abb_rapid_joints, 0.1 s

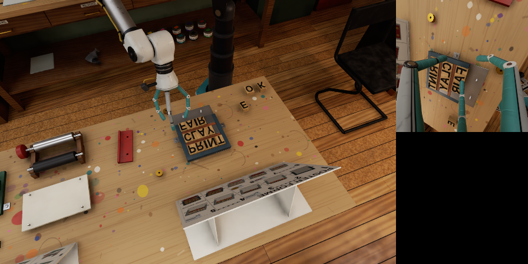R joints 74 134 -103 114 -101 44 39, 157 -660 70, 25 -24 -94, -55 76 -34, 85, tips 0 -49 200, 42 24 200, -42 24 200. Torso joints 429. Base. Camera 559 -1060 839, -32 44 -84, 83 55 -3
MoveAbsJ [74.2,134.1,-103.1,114.1,-101.0,44.4,39.1], vmax, fine, tool0;
g_MoveTo 85.0;
Set_thumb [0.0,-49.5,199.9];
Set_index [42.1,24.2,199.7];
Set_middle [-42.2,24.3,199.7];
Set_torso [429.2];
Set_base [0.0,0.0,0.0];

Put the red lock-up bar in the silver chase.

MoveAbsJ [74.1,130.8,-102.4,99.4,-94.1,52.4,54.4], vmax, fine, tool0;
g_MoveTo 115.2;
Set_thumb [0.0,-66.0,199.9];
Set_index [57.1,33.3,199.7];
Set_middle [-57.2,33.3,199.7];
Set_base [0.1,-0.1,0.0];
